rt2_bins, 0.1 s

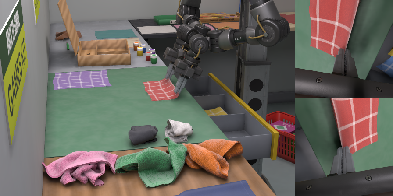R 267 51 826, 40 7 -91, 90 16 40, 2. L 237 247 826, 40 7 -91, -90 -16 -41, 2. Base. Camera 351 2005 1437, 1 -94 -34, -100 0 -1

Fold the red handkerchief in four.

0 127 128 127 128 128 128 255 126 128 127 128 128 128 255 128 128 128
